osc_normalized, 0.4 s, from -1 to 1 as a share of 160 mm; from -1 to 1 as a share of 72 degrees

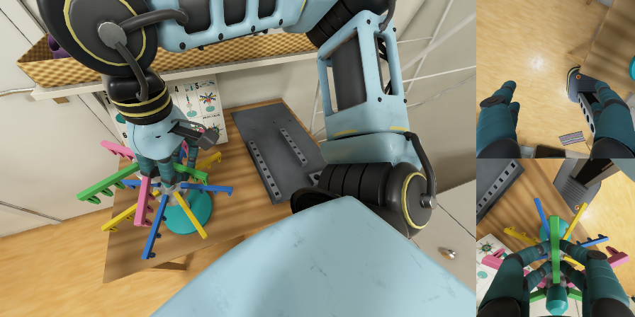R 309 -56 314, 1 2 -100, -52 86 1, 5, tips 18 -11 130, 19 10 130, -19 11 130, -19 -11 130. L 354 379 236, 0 0 -100, 0 -100 0, 112, tips 19 66 131, 19 -66 131, -19 -66 131, -19 66 131. Base. Head -38 54. Camera 110 -44 572, 46 -36 -81, -62 -79 0

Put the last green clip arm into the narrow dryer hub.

[0.002, 0.000, -0.013, 0.000, 0.000, 0.000, 1.00, 0.004, -0.035, 0.022, 0.000, 0.051, 0.047, -0.003, 0.047, 0.046, -0.003, -0.052, 0.047, 0.000, 0.000, 0.000, 0.000, 0.000, 0.000, -1.00, 0.000, 0.000, 0.000, 0.000, 0.000, 0.000, 0.000, 0.000, 0.000, 0.000, 0.000, 0.000, 0.000, 0.000, 0.000, 0.000, 0.000]
